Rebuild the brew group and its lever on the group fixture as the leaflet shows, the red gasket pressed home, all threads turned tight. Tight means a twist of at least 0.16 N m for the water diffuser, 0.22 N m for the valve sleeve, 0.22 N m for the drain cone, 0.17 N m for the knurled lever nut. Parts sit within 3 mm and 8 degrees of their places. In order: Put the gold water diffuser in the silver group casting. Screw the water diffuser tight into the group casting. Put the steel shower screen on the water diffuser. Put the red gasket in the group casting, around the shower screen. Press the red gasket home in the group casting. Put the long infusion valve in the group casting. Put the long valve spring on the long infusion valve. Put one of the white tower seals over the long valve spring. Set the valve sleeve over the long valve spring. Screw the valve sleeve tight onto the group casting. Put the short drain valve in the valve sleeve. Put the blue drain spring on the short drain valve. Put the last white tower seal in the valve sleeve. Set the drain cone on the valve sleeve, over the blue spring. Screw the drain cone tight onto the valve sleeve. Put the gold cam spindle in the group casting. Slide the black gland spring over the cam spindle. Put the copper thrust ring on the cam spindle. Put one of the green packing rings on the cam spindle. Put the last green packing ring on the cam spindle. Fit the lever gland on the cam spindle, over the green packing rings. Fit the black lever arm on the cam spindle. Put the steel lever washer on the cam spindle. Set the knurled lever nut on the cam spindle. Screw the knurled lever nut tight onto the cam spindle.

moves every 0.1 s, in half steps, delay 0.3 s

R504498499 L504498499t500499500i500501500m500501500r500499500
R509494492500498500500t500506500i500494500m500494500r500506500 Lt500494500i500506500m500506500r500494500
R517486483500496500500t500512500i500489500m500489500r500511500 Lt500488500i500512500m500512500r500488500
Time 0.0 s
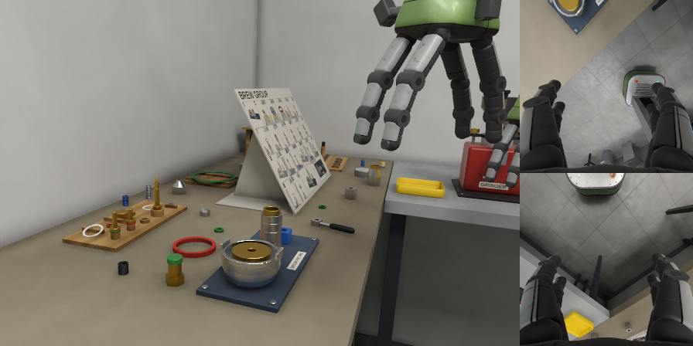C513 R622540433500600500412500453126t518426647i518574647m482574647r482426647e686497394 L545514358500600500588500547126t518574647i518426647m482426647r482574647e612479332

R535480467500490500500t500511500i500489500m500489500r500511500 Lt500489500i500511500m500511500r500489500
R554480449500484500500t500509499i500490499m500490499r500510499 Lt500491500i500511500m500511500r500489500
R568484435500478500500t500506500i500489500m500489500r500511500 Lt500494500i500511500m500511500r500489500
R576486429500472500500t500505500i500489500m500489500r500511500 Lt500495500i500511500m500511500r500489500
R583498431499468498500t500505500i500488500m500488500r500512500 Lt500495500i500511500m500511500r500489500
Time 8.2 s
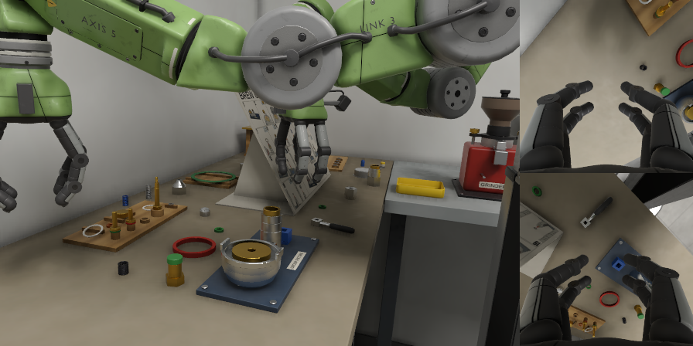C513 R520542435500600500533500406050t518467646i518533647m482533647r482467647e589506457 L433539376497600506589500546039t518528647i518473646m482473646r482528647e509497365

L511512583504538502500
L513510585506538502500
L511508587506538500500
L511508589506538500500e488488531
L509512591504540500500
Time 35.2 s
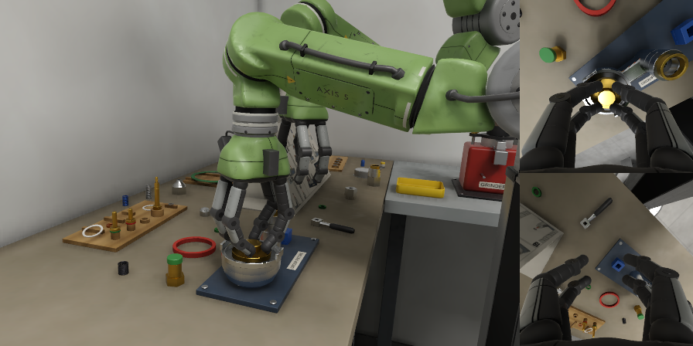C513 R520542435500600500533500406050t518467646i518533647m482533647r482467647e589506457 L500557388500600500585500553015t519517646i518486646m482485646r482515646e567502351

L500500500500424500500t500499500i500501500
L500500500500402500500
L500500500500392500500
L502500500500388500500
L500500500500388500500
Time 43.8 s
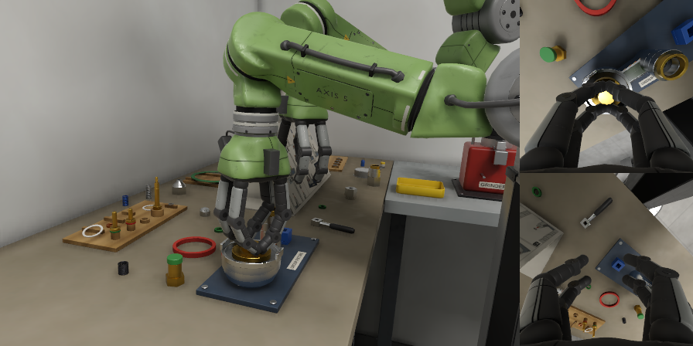C513 R520542435500600500533500406050t518467646i518533647m482533647r482467647e589506457 L500557388500600500585500553000t519504646i518494646m482496646r482506646e567504350

Lt499504499i500500498m500499498r500501499
L502500500500498500500t500513500i500490500m500488500r500511501
Lt500513500i500489500m500487500r500511501
Lt500510501i500489501m500488501
L500498500500496500500t500504501i500495501m500494501
L500500500500478500500t500501500r500502500
L500500500500454500500m500500501
L500500500500426500500
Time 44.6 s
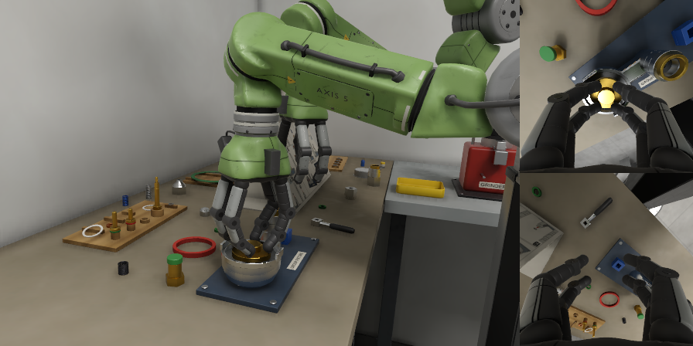C513 R520542435500600500533500406050t518467646i518533647m482533647r482467647e589506457 L500557388500600500584501554015t519516646i518485646m482485646r482515646e567504350

L500500500500404500500m500501500
L502500500500392500500
L502500500500390500500
L500500500500390500500
L500500500500390500500
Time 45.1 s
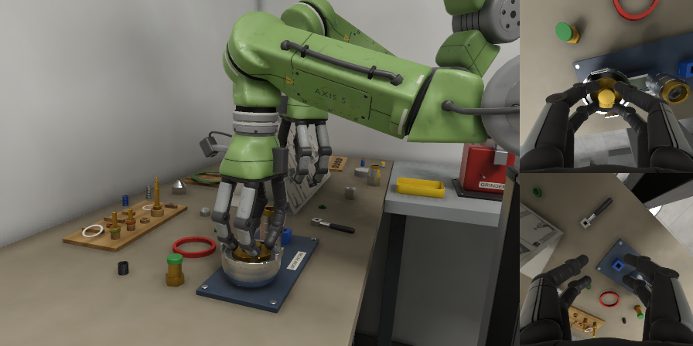C513 R520542435500600500533500406050t518467646i518533647m482533647r482467647e589506457 L500557388500600499549501587020t519518646i518482647m482482647r482518646e566506351

L500500500500390500500
L500500500500390500500
L502500500500390500500
L502500500500392500500
L500500500500392500500
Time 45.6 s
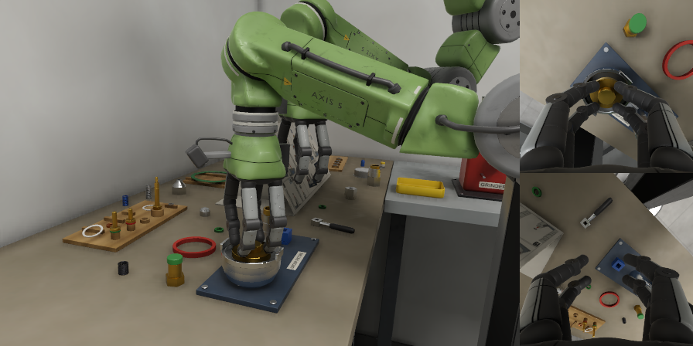C513 R520542435500600500533500406050t518467646i518533647m482533647r482467647e589506457 L500557388500600500455500589020t519518646i518482647m482482647r482518646e565511351

L500500500500390500500
L500500500500390500500
L502500500500390500500
L502500500500390500500
L500500500500392500500e496504502
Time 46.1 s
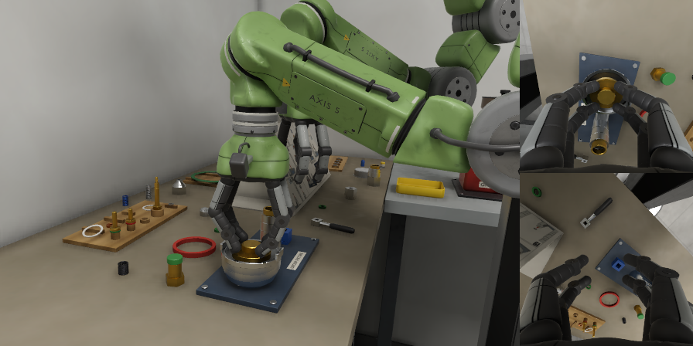C513 R520542435500600500533500406050t518467646i518533647m482533647r482467647e589506457 L500557387500600500403500523020t519518646i518482647m482482647r482518646e565515352

L500500500500392500500
L502500500500390500500e498500500
L502500500500390500500
L502500500500390498500e500500500
L500500500500390500500e500498500
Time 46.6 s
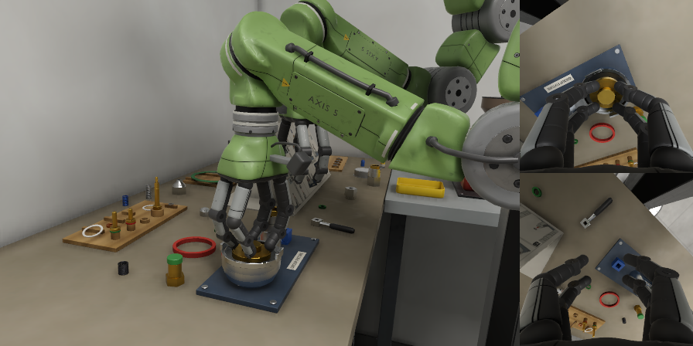C513 R520542435500600500533500406050t518467646i518533647m482533647r482467647e589505457 L500557387500600500433500425020t519518646i518482647m482482647r482518646e564518352

L500500500500398500500
L500500500500434500500
L500500500
L500500500500496500500
hold
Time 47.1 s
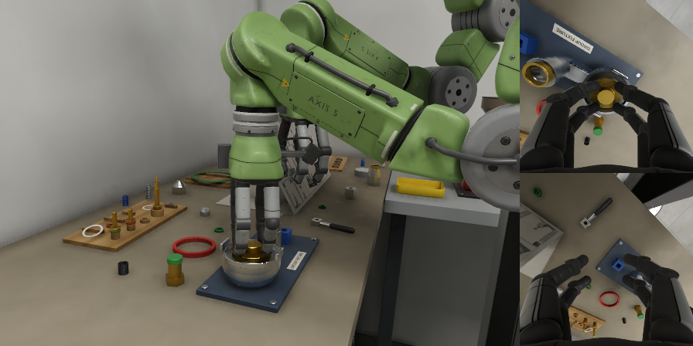C513 R520542435500600500533500406050t518467646i518533647m482533647r482467647e589505457 L500557388500600500523500403020t519518646i518483647m482482647r482518646e564518352

Lt500498500i500503500m500503500r500498500
Lt500496500i500505500m500505500r500496500
Li500505500m500505500
Lt500496500i500505500m500505500r500496500
Lt500496500i500505500m500505500r500496500
Lt500496500i500505500m500505500r500496500
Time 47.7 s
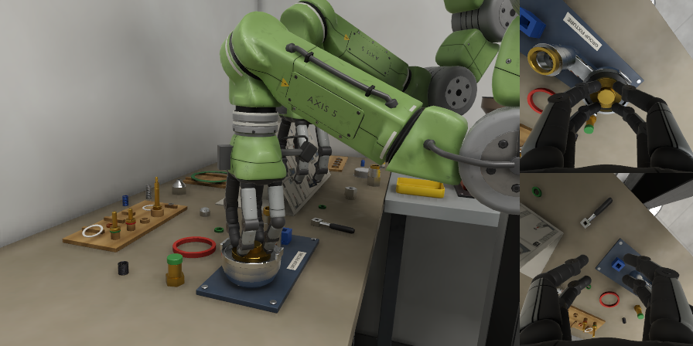C513 R520542435500600500533500406050t518467646i518533647m482533647r482467647e589505457 L500557388500600500534500406014t519516646i518485647m482485647r482515646e564519352

Lt500496500i500505500m500505500r500496500
Lt500496500i500505500m500505500r500496500
Lt500496500i500500499r500496500
Lt500496500r500495500
Lt500497499i500507497m500506497r500495498
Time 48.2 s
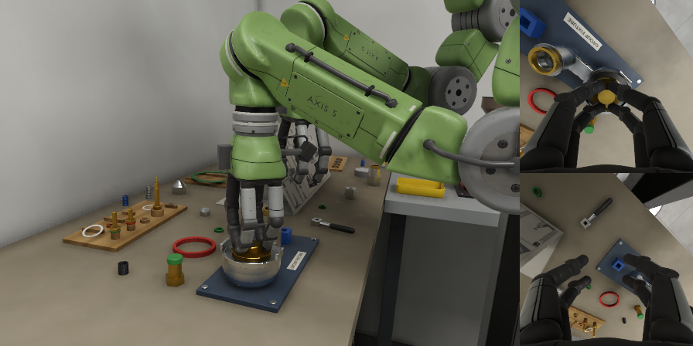C513 R520542435500600500533500406050t518467646i518533647m482533647r482467647e589505457 L500557388500600500534500406002t519510646i518491647m482492647r482510646e564519352

Lt500489494i500520491m500519490r500483491
Lt500482489i500530483m500530482r500473483
Lt500485492i500524487m500525486r500478487
L502500500500504500500t499486493i500523488m500523487r500479489
L502500498500522500500m500524487r500478488
L502500498500546500500t499485492i500524487m500524486
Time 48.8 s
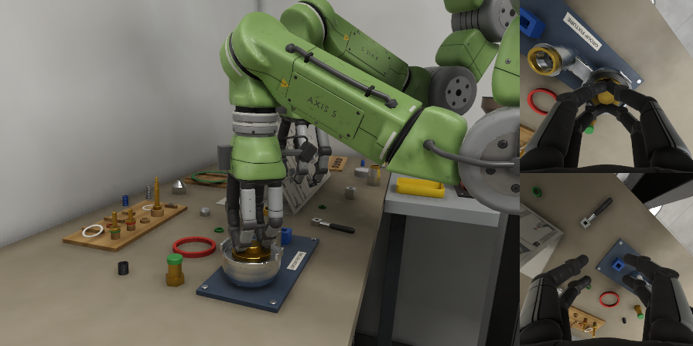C513 R520542435500600500533500406050t518467646i518533647m482533647r482467647e589505457 L500557388500600500534500406000t519505645i518495645m482496646r482506645e564519352

L502500498500578500500t500486493i500522488m500523488r500479489
L502500500500602500500t500484492i500525486m500526485r500476487
L500500500500612500500t500482490i500528483m500528482r500473484
L500500498500614500500t500480488i500531480m500531479r500470481
L500500498500614500500
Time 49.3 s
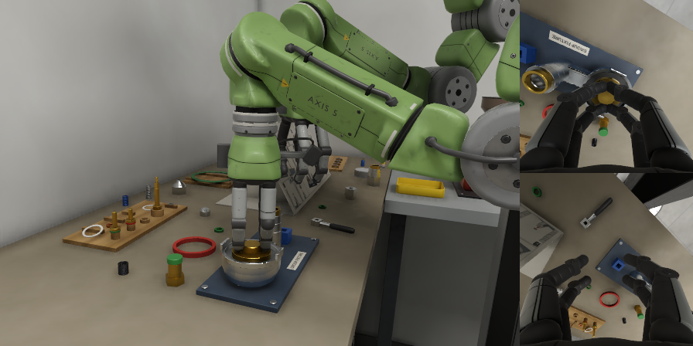C513 R520542435500600500533500406050t518467646i518533647m482533647r482467647e589505457 L500557388500600500494500400000t519505646i518495646m482496646r482506646e564518352

L500500498500614500500
L500500498500616500500
L500498498500608500500m500530480
L500498500500570500500
Le506486496
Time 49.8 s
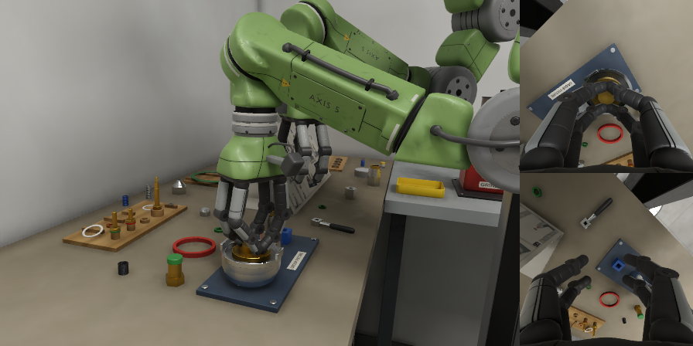C513 R520542435500600500533500406050t518467646i518533647m482533647r482467647e589505457 L500557388501600500418500443000t519505645i518495646m482496646r482506646e565514352

hold
Lt499483490i500528483m500528483r500473484
Lt499482490i500529483m500528482r500472483
L500498508t499490494i500519489m500518489r500482489
L499494516t500506499i500498497m500497497r500501497
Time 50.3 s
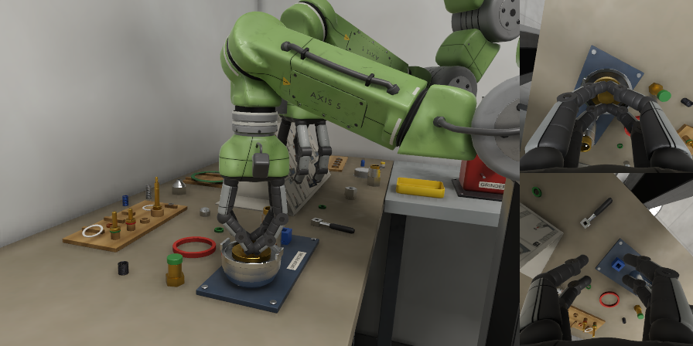C513 R520542435500600500533500406050t518467646i518533647m482533647r482467647e589505457 L500557388501600500400501491000t519505645i518495646m482497646r482506646e565511351

L499496524t500517501i500483500m500482500r500516500
L496500530t500517501i500480501m500481501r500517501
L498502526t499515502i500481502m500484502
L499502514i500487501r500507501
Lt500501500i500497500
Li500502500
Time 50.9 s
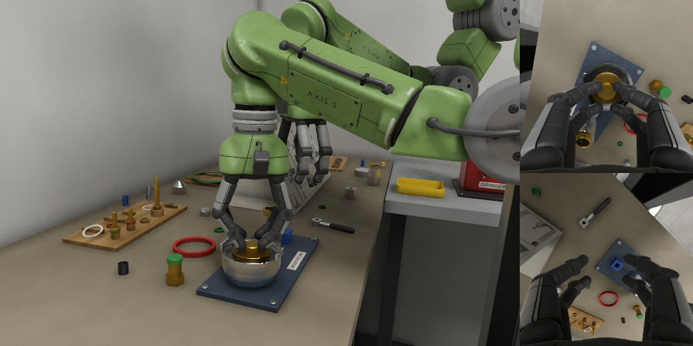C513 R520542434500600500533500406050t518467646i518533647m482533647r482467647e589505457 L500557390501600500400501491021t519519646i518482646m482484646r482517645e563511351

Li500504500
Li500503500
L502500498
L502500498
hold
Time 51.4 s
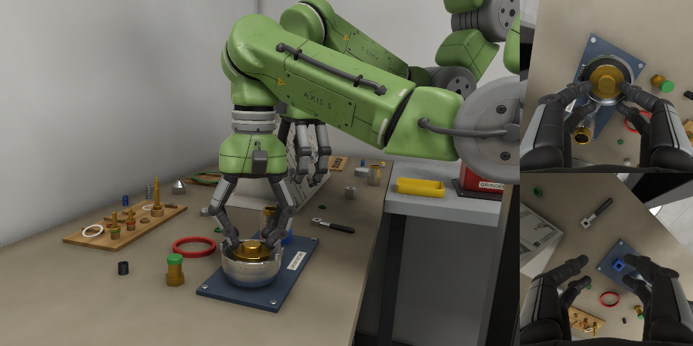C513 R520542435500600500533500406050t518467646i518533647m482533647r482467647e589505457 L499557392501600500400501491035t519525646i518474646m482476646r482524646e562512352

hold
hold
L500498498t500498500i500502500m500502500r500498500
Lt500495500i500505500m500505500r500496500
L500500500r500496500
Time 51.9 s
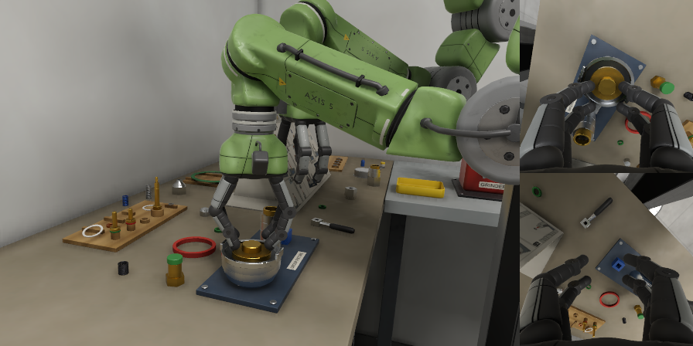C513 R520542435500600500533500406050t518467646i518533647m482533647r482467647e589505457 L500557392501600500400501491033t519524646i518476646m482476646r482524646e562512352

Lt500495500i500505500m500505500r500496500
Lt500495500i500505500m500505500r500496500
Lt500501500i500499500m500505500r500496500
Lt500501500m500505500r500496500
Li500500499m500505500r500496500
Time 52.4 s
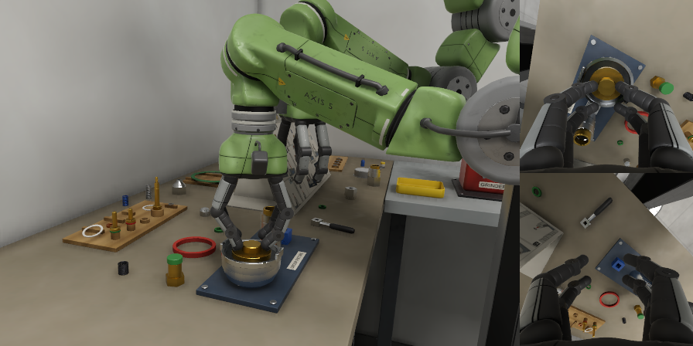C513 R520542435500600500533500406050t518467646i518533647m482533647r482467647e589505457 L499557392501600500400501491023t519519647i518480647m482482646r482520646e562512352

Lm500505500r500496500
Lm500505500r500496500
Lm500505500r500496500
Li500499500m500505500r500496500
Lm500505500r500496500
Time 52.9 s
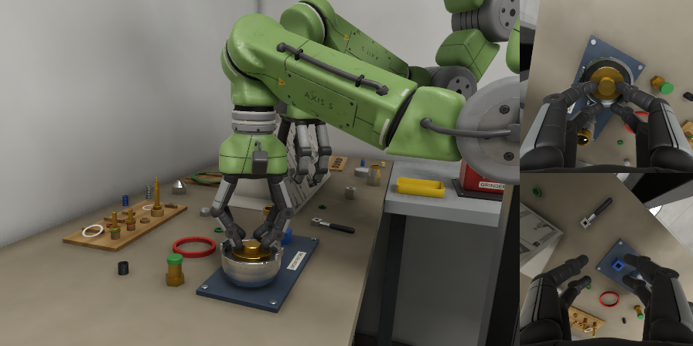C513 R520542435500600500533500406050t518467646i518533647m482533647r482467647e589505457 L499557392501600500400501491024t519520647i518480646m482489647r482514646e562512352

Lr500496500
Lr500495500
Lr500495500
Lt500489496i500515495m500516492r500486493
Lt500478490i500530487m500530481r500472482
Lt500471485i500538478m500539470r500463472
